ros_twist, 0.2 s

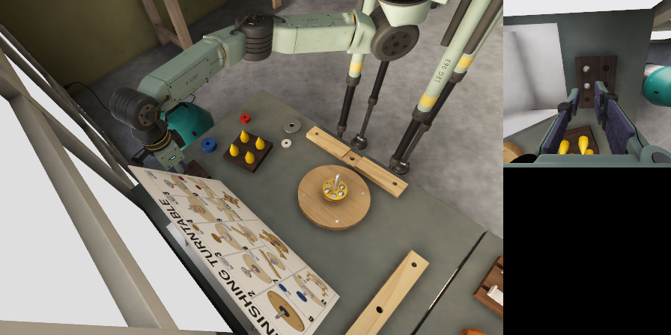R 862 -164 76, -1 -1 -100, -5 -100 1, 25. Base. Camera 914 292 661, -27 -47 -84, -73 67 -14

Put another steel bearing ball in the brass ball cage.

twist: {linear: {x: -0.001, y: -0.004, z: -0.036}, angular: {x: 0.00, y: 0.00, z: 0.00}}
gripper: {position: 0.025}
cmd_vel: {linear: {x: 0.000, y: 0.000}, angular: {z: 0.00}}
